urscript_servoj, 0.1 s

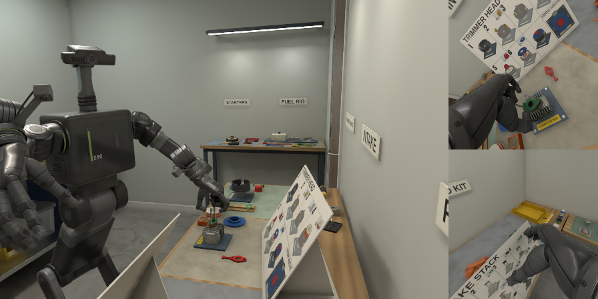R joints 61 64 -25 90 51 -81 76, 562 -496 1231, 50 34 -80, 55 -83 0, 96, tips 15 -12 123, 21 106 124, 4 106 125, -13 107 122, -28 104 102. L joints 47 23 -54 113 17 -107 69, 465 96 989, 0 1 -100, -97 -26 -1, 28, tips 16 -17 107, 16 -76 107, 6 -43 74, -10 -40 65, -22 -40 57. Torso joints 381. Base. Camera 1015 -747 1420, -50 84 -20, 86 50 -3
servoj([1.0607, 1.1190, -0.4436, 1.5634, 0.8878, -1.4201, 1.3251]) # right
rq_move(0) # right
set_thumb([0.015, -0.012, 0.123]) # right
set_index([0.021, 0.106, 0.124]) # right
set_middle([0.004, 0.106, 0.125]) # right
set_ring([-0.013, 0.107, 0.122]) # right
set_little([-0.028, 0.104, 0.102]) # right
servoj([0.8126, 0.4009, -0.9357, 1.9710, 0.2926, -1.8718, 1.1973]) # left
rq_move(182) # left
set_thumb([0.016, -0.017, 0.107]) # left
set_index([0.016, -0.076, 0.107]) # left
set_middle([0.006, -0.043, 0.074]) # left
set_ring([-0.010, -0.040, 0.065]) # left
set_little([-0.022, -0.040, 0.057]) # left
set_torso([0.381])
set_base([0.000, 0.000, 0.0000])

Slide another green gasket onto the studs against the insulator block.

servoj([1.0589, 1.1210, -0.4423, 1.5638, 0.8897, -1.4187, 1.3248]) # right
servoj([0.8367, 0.4202, -0.8706, 2.0177, 0.3482, -1.9072, 1.1803]) # left
rq_move(179) # left
set_thumb([0.016, -0.016, 0.107]) # left
set_index([0.016, -0.077, 0.107]) # left
set_middle([0.006, -0.045, 0.080]) # left
set_ring([-0.010, -0.040, 0.066]) # left
set_little([-0.022, -0.040, 0.059]) # left
set_base([0.000, 0.000, 0.0003])
